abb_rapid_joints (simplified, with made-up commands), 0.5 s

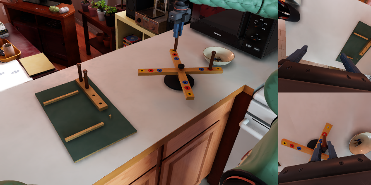R joints 121 59 -108 101 -73 96 40, 754 -400 1103, 0 0 -100, 0 -100 0, 20. L joints 132 52 -117 75 112 -103 19, 826 523 1244, 0 0 -100, 0 -100 0, 110. Torso joints 556. Camera 44 547 1655, 56 -55 -62, -69 -73 2
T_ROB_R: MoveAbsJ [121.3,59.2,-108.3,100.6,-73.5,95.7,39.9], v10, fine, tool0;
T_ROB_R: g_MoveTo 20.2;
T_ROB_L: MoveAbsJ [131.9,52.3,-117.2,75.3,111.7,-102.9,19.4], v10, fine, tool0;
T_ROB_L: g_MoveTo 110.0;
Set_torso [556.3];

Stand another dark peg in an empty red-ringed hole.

T_ROB_R: MoveAbsJ [120.7,59.3,-108.6,101.2,-74.5,95.3,40.2], v10, fine, tool0;
T_ROB_R: g_MoveTo 10.3;
